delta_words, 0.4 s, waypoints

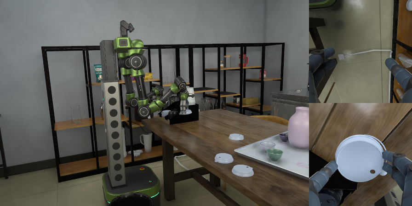R 228 375 1786, 6 100 1, -43 4 -90, 77, tips 0 -49 146, 12 44 147, -12 45 147. L 26 492 2467, 0 100 0, -15 0 99, 88, tips 0 53 146, 12 -52 147, -12 -52 147. Base. Camera 1276, -1 17 99, 100 5 0

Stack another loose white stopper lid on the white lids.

R left 76 up 18 away 144 tipnear 1 ccw 11 tipleft 3 close 15t500508500i500493500m500494500 L right 0 open 1t500500500i500500500m500500500 B500500500
